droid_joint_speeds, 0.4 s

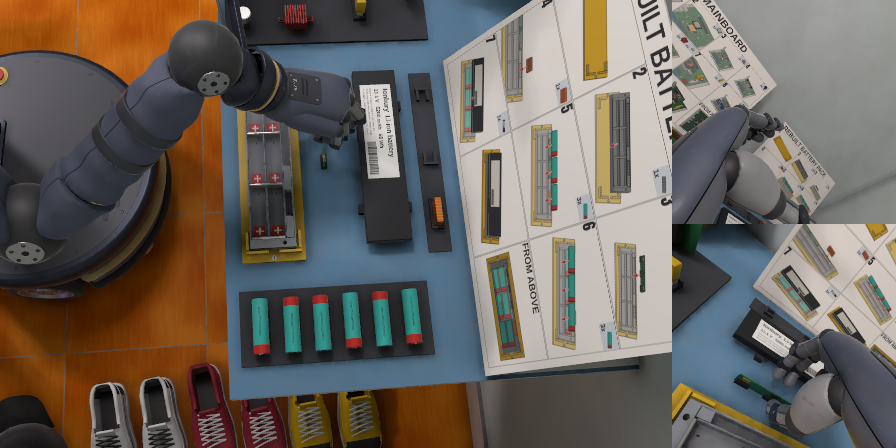R joints 28 16 -18 110 10 -90 21, 586 -182 32, 11 0 -99, 99 1 11, 22, tips 15 28 124, 24 65 125, 6 65 125, -10 40 66, -21 39 60. L joints 49 42 -40 140 12 -63 145, 503 59 348, 46 -89 7, -89 -45 3, 96, tips 15 12 123, 21 -106 124, 4 -106 125, -13 -107 122, -28 -104 102. Torso joints 603. Base. Camera 538 -544 808, 7 28 -96, 100 -3 7

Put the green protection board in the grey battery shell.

[-0.05, 0.01, 0.00, -0.02, -0.01, 0.06, 0.00, 0.89, 0.000, 0.013, 0.000, 0.000, -0.017, 0.000, 0.000, -0.016, 0.000, 0.000, 0.000, 0.000, 0.000, 0.000, 0.000, 0.00, 0.00, 0.00, 0.00, 0.00, 0.00, 0.00, 0.00, 0.000, 0.000, 0.000, 0.000, 0.000, 0.000, 0.000, 0.000, 0.000, 0.000, 0.000, 0.000, 0.000, 0.000, 0.000, 0.000, 0.000, 0.000, 0.000]
